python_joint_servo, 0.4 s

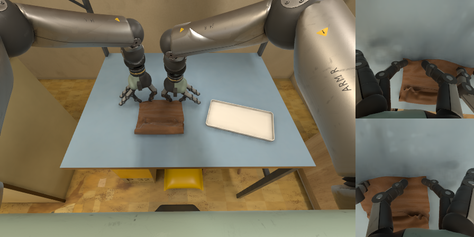R joints 107 -1 -128 75 -55 18 -100, 617 5 22, 13 0 -99, -1 -100 -1, 29, tips 0 -24 145, 23 103 129, 0 22 146, -23 103 129. L joints 105 15 -127 74 -62 25 -113, 618 144 22, -5 -1 -100, 12 -99 1, 28, tips 0 24 145, 23 -103 129, 0 -22 147, -23 -102 130. Torso joints 676. Base. Camera 128 0 572, 57 -1 -82, -1 -100 0
right.servo_j([1.860, -0.023, -2.229, 1.309, -0.954, 0.308, -1.748])
right.gripper.move(0.029)
right.move_thumb(0.000, -0.024, 0.145)
right.move_index(0.023, 0.103, 0.129)
right.move_middle(0.000, 0.022, 0.146)
right.move_ring(-0.023, 0.103, 0.129)
left.servo_j([1.832, 0.267, -2.220, 1.293, -1.084, 0.438, -1.978])
left.gripper.move(0.028)
left.move_thumb(0.000, 0.024, 0.145)
left.move_index(0.023, -0.103, 0.129)
left.move_middle(0.000, -0.022, 0.147)
left.move_ring(-0.023, -0.102, 0.130)
torso.move(0.676)
base.move(0.000, 0.000, 0.000)

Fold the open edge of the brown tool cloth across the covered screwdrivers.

right.servo_j([1.856, -0.022, -2.231, 1.309, -0.951, 0.304, -1.748])
right.gripper.move(0.019)
right.move_thumb(0.000, -0.019, 0.143)
right.move_index(0.023, 0.100, 0.132)
right.move_middle(0.000, 0.014, 0.144)
right.move_ring(-0.023, 0.099, 0.133)
left.servo_j([1.826, 0.266, -2.222, 1.289, -1.079, 0.435, -1.980])
left.gripper.move(0.029)
left.move_index(0.023, -0.102, 0.130)
left.move_middle(0.000, -0.022, 0.146)
